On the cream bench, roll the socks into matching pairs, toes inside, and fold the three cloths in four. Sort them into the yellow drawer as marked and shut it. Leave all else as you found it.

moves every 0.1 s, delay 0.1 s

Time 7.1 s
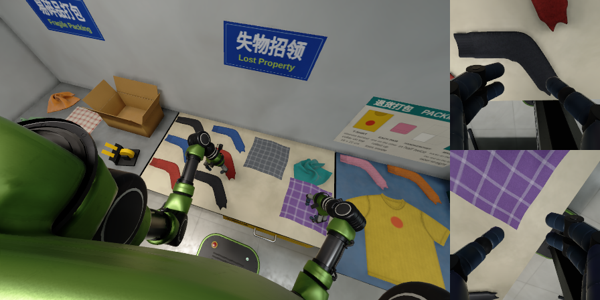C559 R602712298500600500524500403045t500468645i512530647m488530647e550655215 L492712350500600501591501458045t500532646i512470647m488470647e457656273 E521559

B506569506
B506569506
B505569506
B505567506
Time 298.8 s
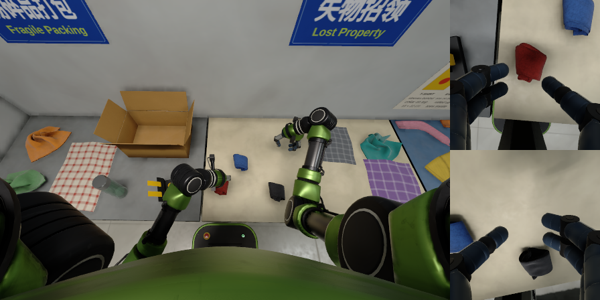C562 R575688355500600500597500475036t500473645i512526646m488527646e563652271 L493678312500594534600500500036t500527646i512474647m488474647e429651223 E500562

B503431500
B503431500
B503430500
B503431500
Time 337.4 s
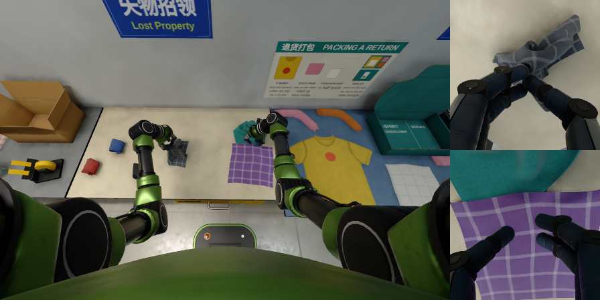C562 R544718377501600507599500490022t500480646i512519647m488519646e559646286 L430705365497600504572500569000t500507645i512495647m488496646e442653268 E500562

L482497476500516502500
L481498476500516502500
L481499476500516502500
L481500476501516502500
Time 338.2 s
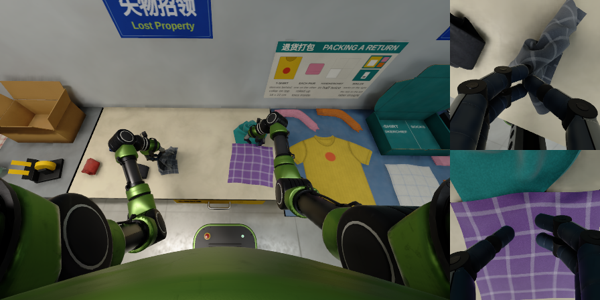C562 R544718377501600507599500490022t500480646i512519647m488519646e559646286 L416705349494600507593503537000t500507645i512495647m488496646e441654261 E500562

L481501476500515502500
L485501479500513501500
L488500484500510501500
L493499491500506501500
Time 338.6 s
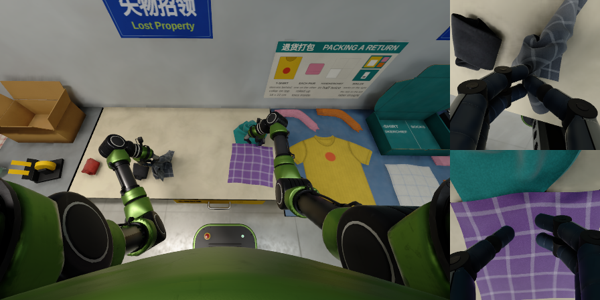C562 R544718377501600507599500490022t500480646i512519647m488519646e559646286 L410705341494599509598504520000t500507645i512495647m488496646e441654259 E500562

hold
hold
hold
hold
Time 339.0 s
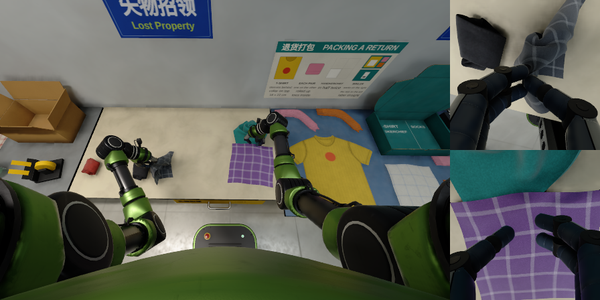C562 R544718377501600507599500490022t500480646i512519647m488519646e559646286 L409705340494599509599505516000t500507645i512495647m488496646e441654258 E500562

hold
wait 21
L504496501501501500500
L509492503502501500500
L515486507504502499500
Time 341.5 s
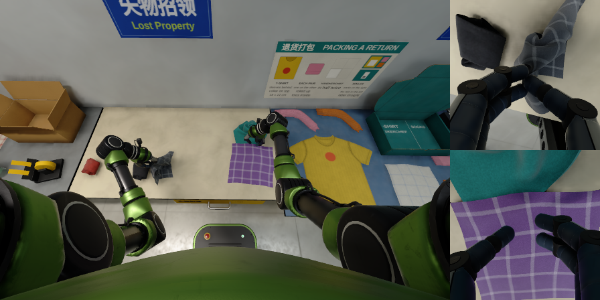C562 R544718377501600507599500490022t500480646i512519647m488519646e559646286 L409705340494599509599505516000t500507645i512495647m488496646e441654258 E500562

L519482509505502499500
L522479511506503499500
L523478511506503499500
L523478511507503499500
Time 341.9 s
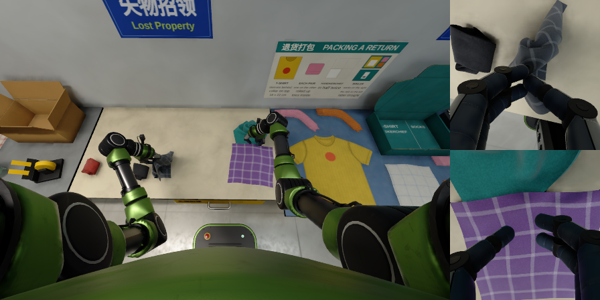C562 R544718377501600507599500490022t500480646i512519647m488519646e559646286 L415699344495599515599503514000t500507645i512495647m488496646e442655258 E500562

L523478511507502499500
L523479512507502499500
L523480512506502499500
L524482513506503499500
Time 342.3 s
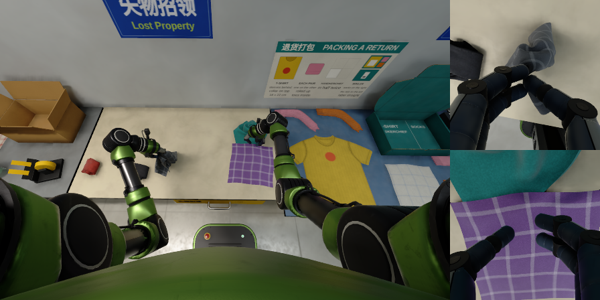C562 R544718377501600507599500490022t500480646i512519647m488519646e559646286 L423692348496597523599501511000t500507645i512495647m488496646e443655256 E500562

L525483513506503499500
L526484514504503499500
L527486514
L528488515500502500500
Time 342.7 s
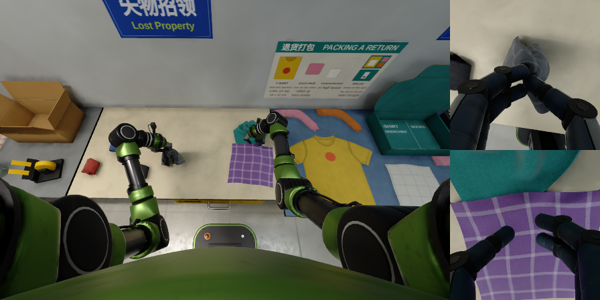C562 R544718377501600507599500490022t500480646i512519647m488519646e559646287 L432686353498596529600500508000t500507645i512495647m488496646e444655257 E500562

L528490516
L528492516499502500500
L528493516499502499500
L528493516499502499500
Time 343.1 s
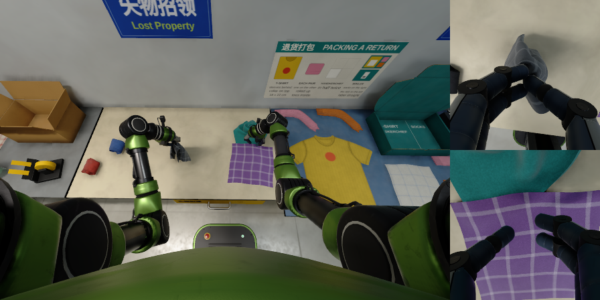C562 R544718377501600507599500490022t500480646i512519647m488519646e559646286 L442682359498596528600500506000t500507645i512495647m488496646e444654261 E500562

L528494516499502499500
L529494517
L529494517499502500500
L529494516499502500500
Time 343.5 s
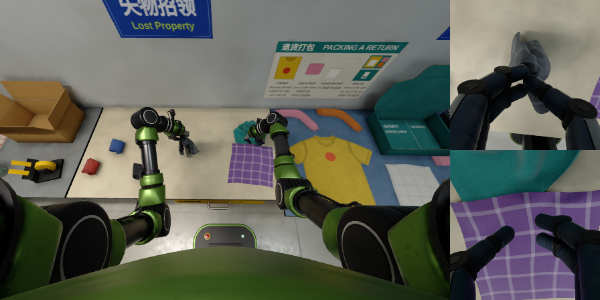C562 R544718377501600507599500490022t500480646i512519647m488519646e559646286 L452680365499596527600500503000t500507645i512495647m488496646e445653267 E500562

L528494516499502500500
L528494516
L528494517499502500500
L528494516
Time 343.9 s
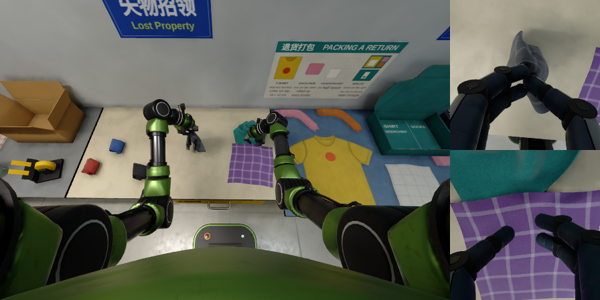C562 R544718377501600507599500490022t500480646i512519647m488519646e559646286 L462679371500597526600500501000t500507645i512495647m488496646e447651274 E500562

L527494516499502499500
L524495513
L519496510
L511497505500501500500
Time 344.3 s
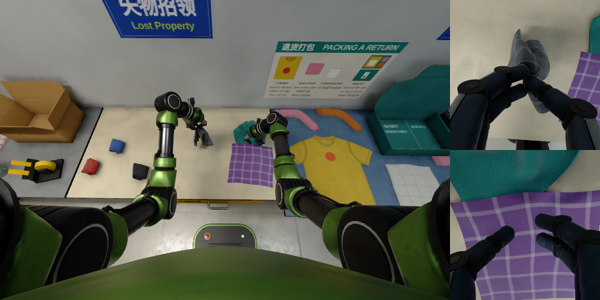C562 R544718377501600507599500490022t500480646i512519647m488519646e559646286 L471677377500597524600500499000t500507645i512495647m488496646e449649281 E500562

hold
hold
hold
hold
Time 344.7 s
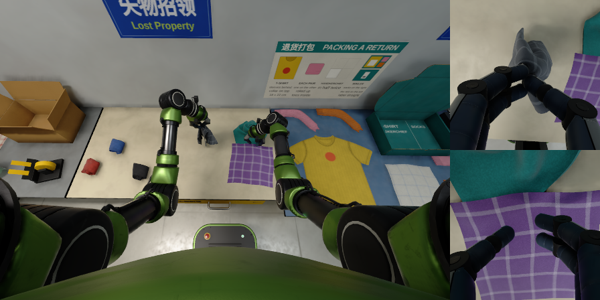C562 R544718377501600507599500490022t500480646i512519647m488519646e559646286 L474676378501597524600500499000t500507645i512495647m488496646e450648283 E500562

hold
hold
hold
hold
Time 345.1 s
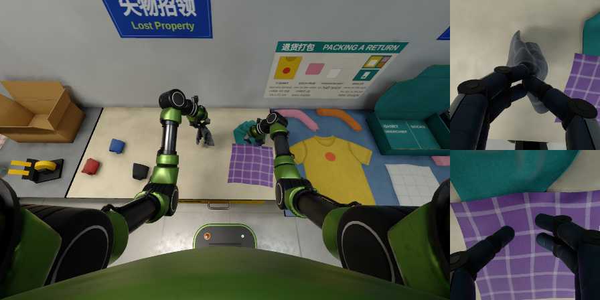C562 R544718377501600507599500490022t500480646i512519647m488519646e559646286 L474676378501597524600500498000t500507645i512495647m488496646e450648283 E500562

hold
hold
hold
hold
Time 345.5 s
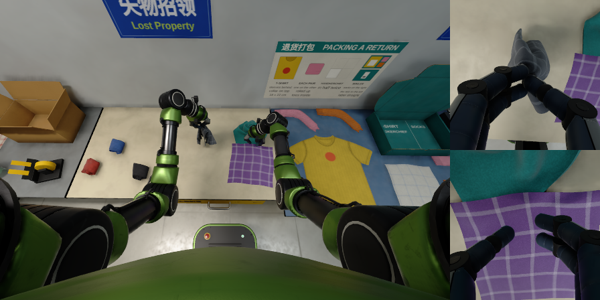C562 R544718377501600507599500490022t500480646i512519647m488519646e559646286 L474676378501597524600500498000t500507645i512495647m488496646e450648283 E500562

hold
hold
hold
hold
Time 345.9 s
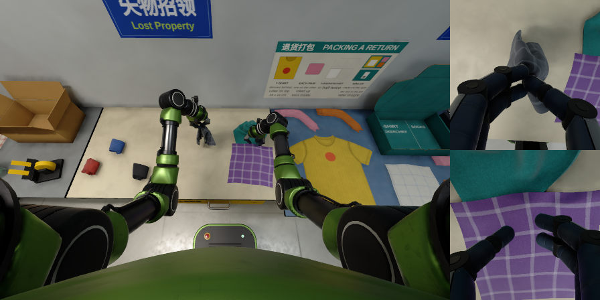C562 R544718377501600507599500490022t500480645i512519647m488519646e559646286 L474677378501597524600500498000t500507645i512495647m488496646e450648283 E500562

hold
hold
hold
hold
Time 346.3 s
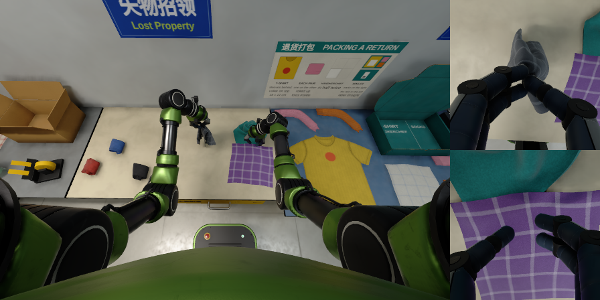C562 R544718377501600507599500490022t500480646i512519647m488519646e559646286 L474676378501597524600500498000t500507645i512495647m488496646e450648283 E500562

hold
hold
hold
hold
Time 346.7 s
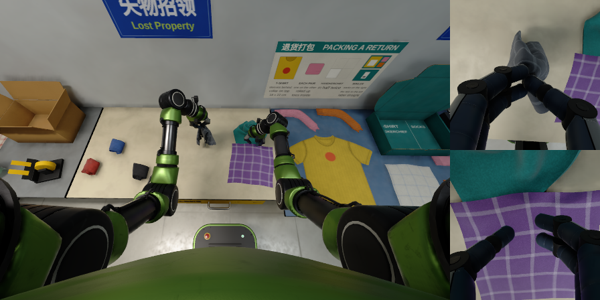C562 R544718377501600507599500490022t500480646i512519647m488519646e559646286 L474676378501597524600500498000t500507645i512495647m488496646e450648283 E500562

hold
hold
hold
hold
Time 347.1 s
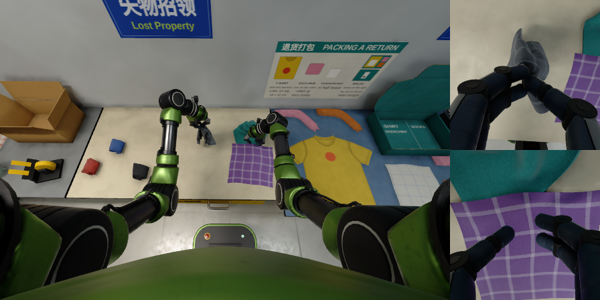C562 R544718377501600507599500490022t500480646i512519647m488519646e559646286 L474676378501597524600500498000t500507645i512495647m488496646e450648283 E500562

hold
hold
hold
hold
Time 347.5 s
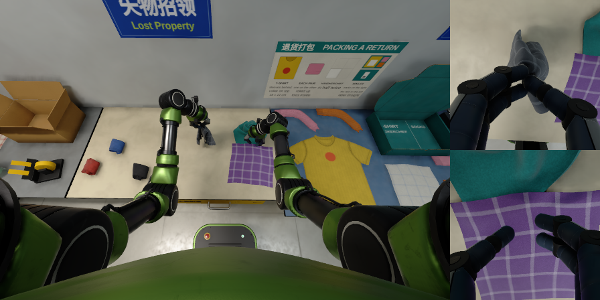C562 R544718377501600507599500490022t500480646i512519647m488519646e559646286 L474676378501597524600500498000t500507645i512495647m488496646e450648283 E500562

hold
hold
hold
L499503496
L499507493
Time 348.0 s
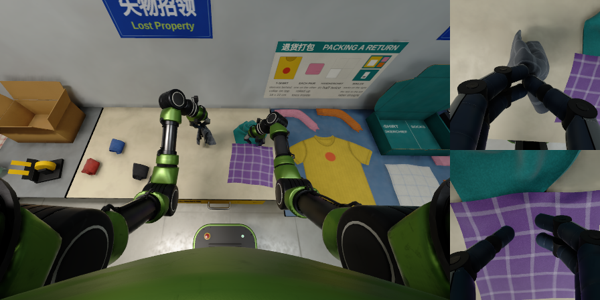C562 R544718377501600507599500490022t500480646i512519647m488519646e559646286 L474677378501597524600500498000t500507645i512495647m488496646e450648283 E500562

L499513489
R500499499 L499517486
L498520484
L498521483
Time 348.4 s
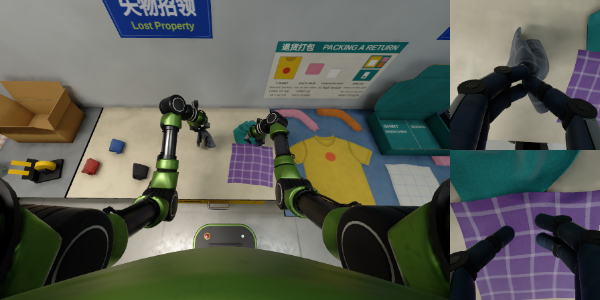C562 R544718377501600507599500490022t500480646i512519647m488519646e559646286 L474681375501597524600500499000t500507645i512495647m488496646e450649279 E500562

L498521483
L499521482
L499520482
L499520481501500500500
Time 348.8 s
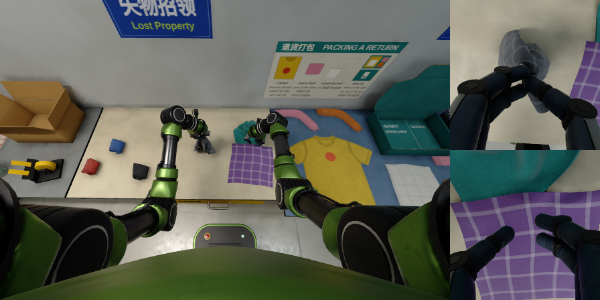C562 R544718377501600507599500490022t500480646i512519647m488519646e559646286 L473689369501597524600500499000t500507645i512495647m488496646e450652272 E500562

L499519481
L500519481502500500500
L500519481
L500519481502500500500
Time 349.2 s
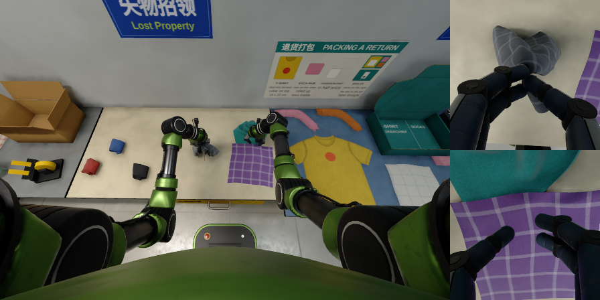C562 R544718377501600507599500490022t500480646i512519647m488519646e559646286 L473696363501597525600500499000t500507645i512495647m488496646e449654265 E500562

L499519481
L499519481502500500500
L499520480
L500519481502500500500
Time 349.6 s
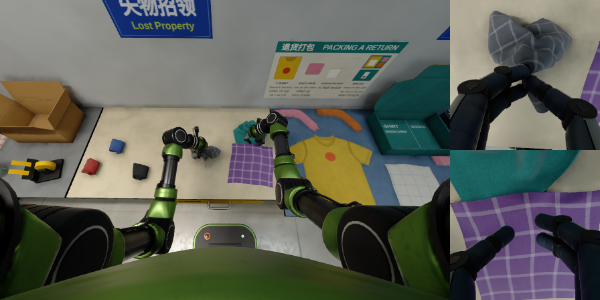C562 R544718377501600507599500490022t500480646i512519647m488519646e559646286 L473703357501596527600500499000t500507645i512495647m488496646e448655257 E500562

L500519481
L500519480
L500519481502500500500
L500519481
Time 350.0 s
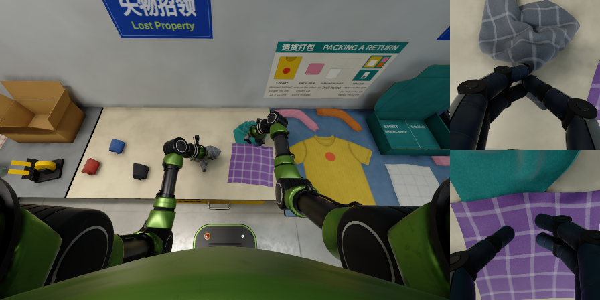C562 R544718378501600507599500490022t500480646i512519647m488519646e559646287 L473710350501596528600500498000t500507645i512495647m488496646e448655249 E500562

L499519481502500500500
L499519481
L499520480502500500500
L500519481
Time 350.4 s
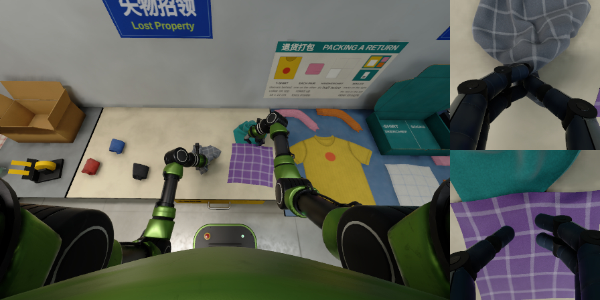C562 R544718378501600507599500490022t500480646i512519647m488519646e559646287 L472717344501595530600500499000t500507645i512495647m488496646e447655242 E500562

L500519481502500500500
L500519481
L500518479502500500500
L499517478
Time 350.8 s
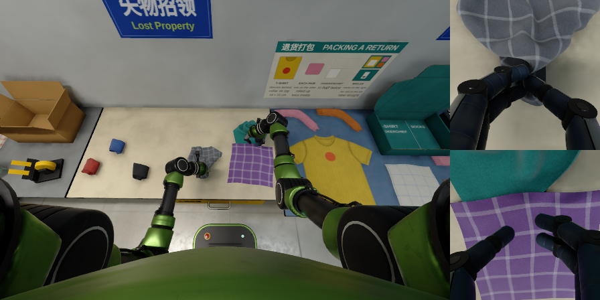C562 R544718378501600507599500490022t500480646i512519647m488519646e559646287 L472724338501595532600500499000t500507645i512495647m488496646e447655236 E500562

L499515477
L499513476
L500510475
L500507475
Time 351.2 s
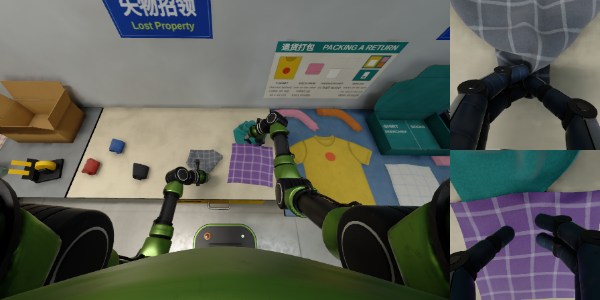C562 R544718378501600507599500490022t500480646i512519647m488519646e559646287 L472730330501594533600500499000t500507645i512495647m488496646e446654229 E500562

L499505478
L499504483
L499502489
hold
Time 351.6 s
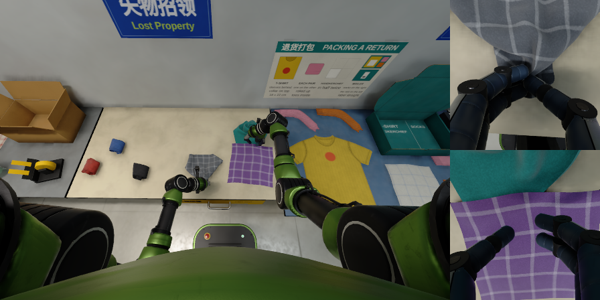C562 R544718378501600507599500490022t500480646i512519647m488519646e559646287 L472732323501594533600500499000t500507645i512495647m488496646e445652223 E500562

L500500498
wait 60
L500499499m500509496
L500498499t500491495i500508496m500506497
L500497499t500501498i500498498m500496499
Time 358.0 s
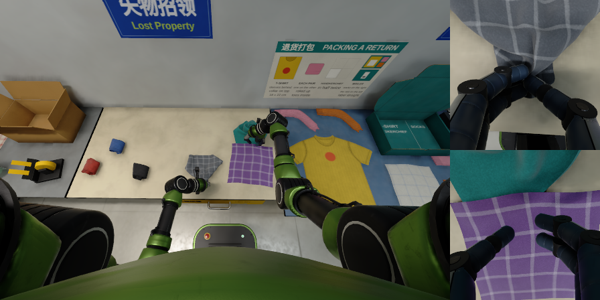C562 R544718378501600507599500490022t500480646i512519647m488519646e559646287 L472732322501594533600500499000t500507645i512495647m488496646e445652222 E500562

Lt500511500i500488499m500487500
L500497500t500513501i500486500m500485501
Lt500512502i500487501m500487501
L500497499t500506501i500493501
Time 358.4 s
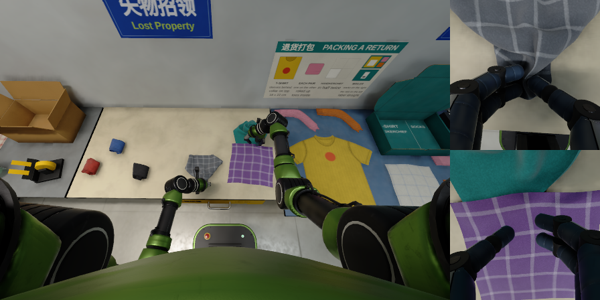C562 R544718378501600507599500490022t500480646i512519647m488519646e559646287 L472731322501594533600500499010t500515645i512487646m488487646e445652222 E500562

L500496499t500502500i500498500m500497500
L499491500499500500500
L499484503497500500500
L497475508494500500500
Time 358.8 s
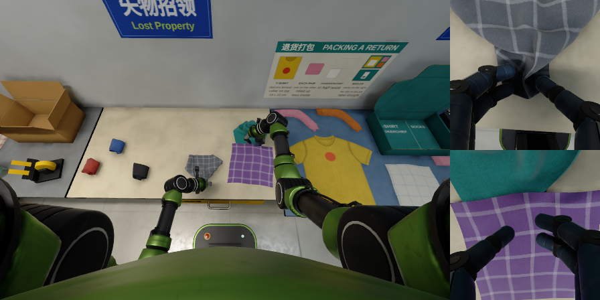C562 R544718378501600507599500490022t500480646i512519647m488519646e559646287 L472730322501594533600500499022t500520645i512481646m488481646e445652222 E500562

L495469514491500500500
L491473523490500500500
L488481531490501500500
L485491537491501500500
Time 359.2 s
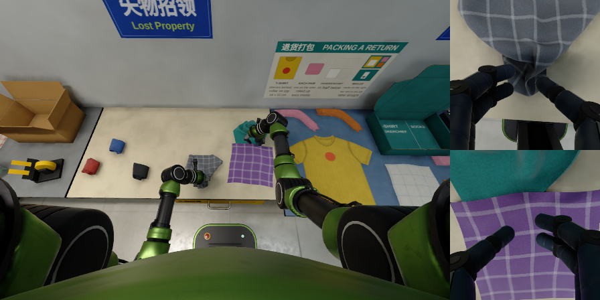C562 R544718378501600507599500490022t500480646i512519647m488519646e559646287 L470720327501597525600500499022t500520645i512481646m488481646e447653228 E500562

L484496539492501500500
L484499539493501501500
L485500539493502501500
L485501539492502501500
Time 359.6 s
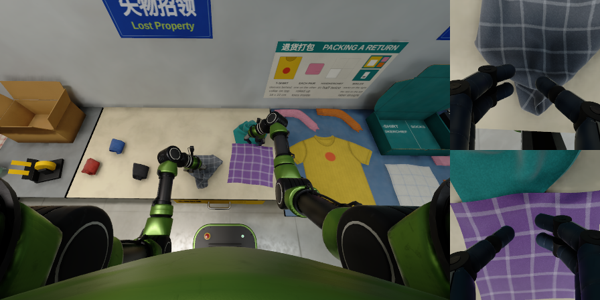C562 R544718378501600507599500490022t500480646i512519647m488519646e559646287 L465718340501599514600499497022t500520645i512481646m488481646e448655246 E500562

L485503539492501500500
L486508537493501500500
L487513534494501500500
L489515527495500500500
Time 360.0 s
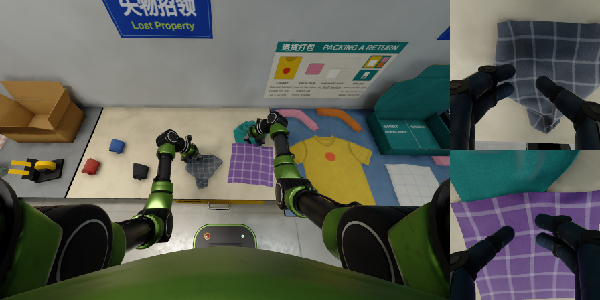C562 R544718377501600507599500490022t500480646i512519647m488519646e559646286 L460720354501600505600499496022t500520645i512481646m488481646e447653266 E500562

L492513520496500501500
L495508511
hold
hold
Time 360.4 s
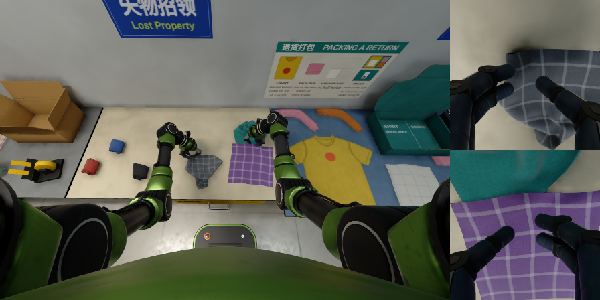C562 R544718377501600507599500490022t500480646i512519647m488519646e559646286 L457725362500600499600500495022t500520645i512481646m488481646e445650278 E500562

hold
R492499497 L502498495
R483499495499499500500 L503496491
R471499492 L505494484501501499500
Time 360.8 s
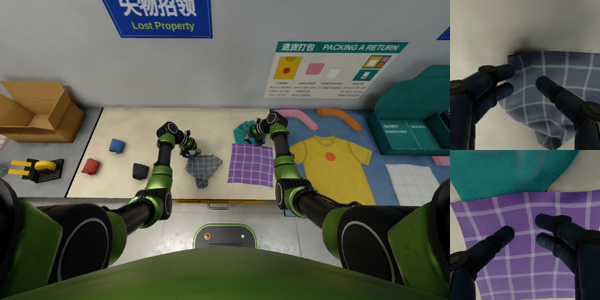C562 R544718377501600507599500490022t500480645i512519647m488519646e559646286 L457725362500600499600500495022t500520645i512481646m488481646e445650279 E500562

R462498490499499500500 L506493480
R456497489499499500500 L508492477501502500500
R454497489 L508491476
R454498488499499501500 L508491476501501500500
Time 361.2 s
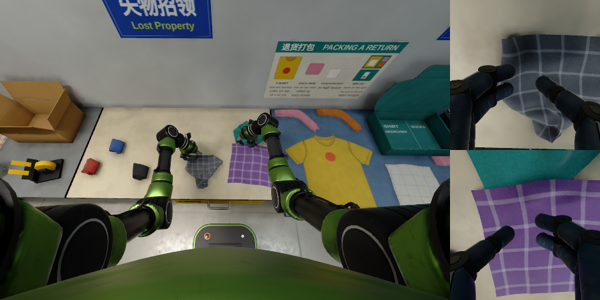C562 R532718374501600506600500491022t500480645i512519647m488519646e555647284 L459723356501600500600499494022t500520645i512481646m488481646e446652271 E500562

R455499488499499501500 L508492476501501500500
R455498488499498501500 L508492476
R455498488 L508492477500502500500
R455498488499499500500 L508493477
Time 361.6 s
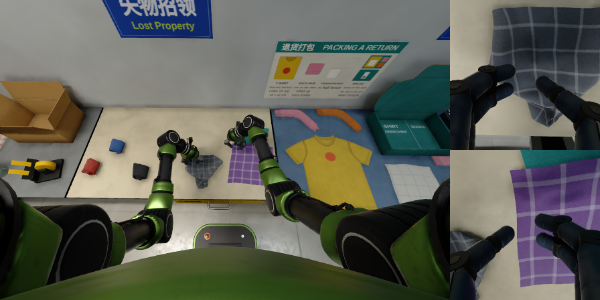C562 R515718371500600504600500492022t500480646i512519647m488519646e550647283 L461720348500600502600500493022t500520645i512481646m488481646e447654262 E500562

R455499488498499500500 L508494477501502499500
R455500489 L508495475
R454501489499498501500 L508495474501501500500
R455503488 L510495469501501500500
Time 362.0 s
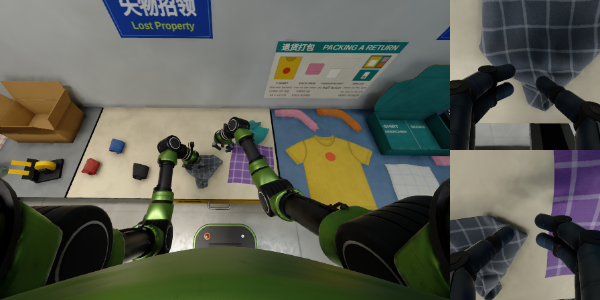C562 R499717367501600502600499494022t500480646i512519647m488519646e545646284 L464718340501600502600499490022t500520645i512481646m488481646e448655254 E500562

R455505488499499501500 L512497464501502500500
R456507488499499501500 L514499461501502500500
R457508488499499500500 L513500462501502500500
R464507490499499500500 L511501468501502500500
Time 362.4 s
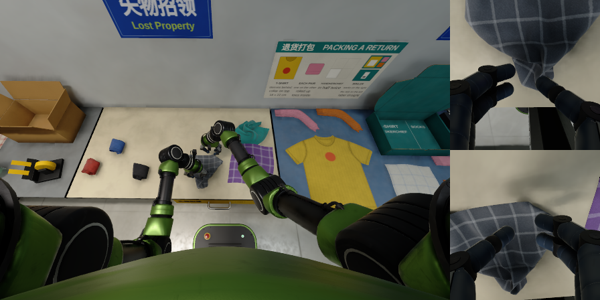C562 R483719363500600501600500495022t500480646i512519647m488519646e538644286 L468717328501600504599500489022t500520645i512481646m488481646e448655242 E500562

R472506493 L509501475
R484503496500499501500 L506501485
hold
hold
